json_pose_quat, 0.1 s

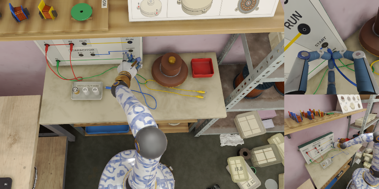R 636 -34 132, 83 -26 -49, -55 -29 -78, 7, tips 0 -11 131, 10 5 132, -11 6 132. Base. Camera 55 -16 1129, 36 -4 -93, -13 -99 -1
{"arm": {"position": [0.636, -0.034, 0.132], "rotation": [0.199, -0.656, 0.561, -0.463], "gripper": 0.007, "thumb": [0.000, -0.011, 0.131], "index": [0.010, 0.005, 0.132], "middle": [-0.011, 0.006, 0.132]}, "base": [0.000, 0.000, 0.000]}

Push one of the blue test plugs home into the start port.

{"arm": {"position": [0.639, -0.033, 0.134], "rotation": [0.223, -0.649, 0.546, -0.480], "gripper": 0.000, "thumb": [0.000, -0.006, 0.128], "index": [0.000, 0.000, 0.124], "middle": [-0.001, 0.001, 0.125]}}
